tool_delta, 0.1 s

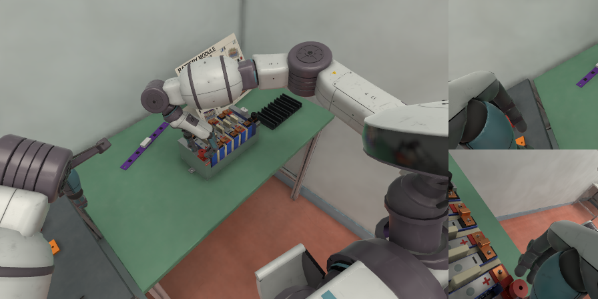R -95 691 612, -1 100 -2, 96 0 -29, 31, tips 21 32 154, 34 83 155, 9 84 154. L -347 502 308, 0 100 1, 77 0 -64, 11, tips 22 -36 153, 23 -81 155, 9 -54 93. Base. Camera 850, -1 75 66, 100 2 0

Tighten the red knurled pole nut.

R502501501499502495500t500500500 L501500500500500500501t500500500i500500500m500500500 B500500500
